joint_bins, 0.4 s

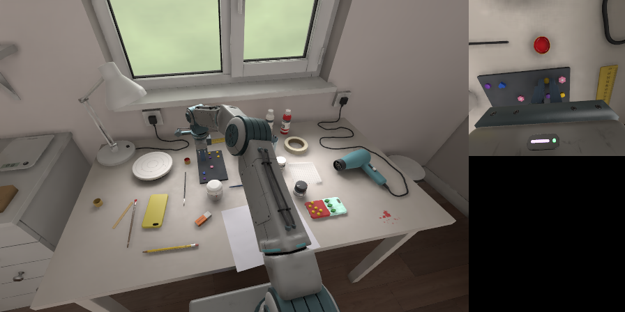R joints 0 62 26 56 -25 67 114, 724 137 771, 0 0 -100, 100 -1 0, 10. Torso joints 403. Base. Head -11 42. Camera 5 134 1421, 72 -14 -67, -20 -98 0

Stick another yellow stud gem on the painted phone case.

128 127 128 129 128 128 128 12 128 128 128 128 128 128
